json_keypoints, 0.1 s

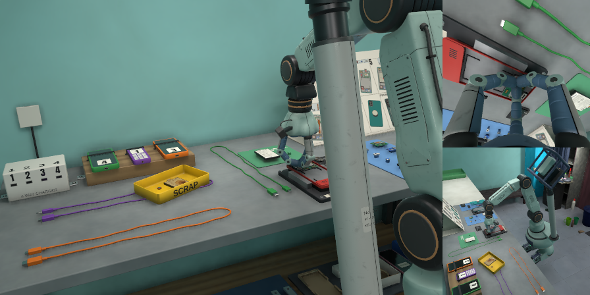R 434 -6 38, 0 0 -100, 100 -3 0, 0, tips 0 -7 132, 7 4 133, -7 4 133. Base. Camera -443 540 440, 89 -33 -32, -37 -93 -6
{"arm": {"points": [434.0, -5.8, 157.9, 424.0, -5.6, 37.9, 444.0, -6.3, 37.9], "thumb": [0.0, -6.8, 132.4], "index": [6.7, 4.0, 132.9], "middle": [-6.9, 4.4, 132.9]}, "base": [0.0, 0.0, 0.000]}

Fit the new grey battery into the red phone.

{"arm": {"points": [434.1, -5.8, 165.7, 424.1, -5.7, 45.7, 444.1, -6.3, 45.7], "thumb": [0.0, -4.5, 131.1], "index": [2.8, 2.0, 130.7], "middle": [-3.1, 2.2, 130.5]}, "base": [-0.1, 0.0, 0.000]}
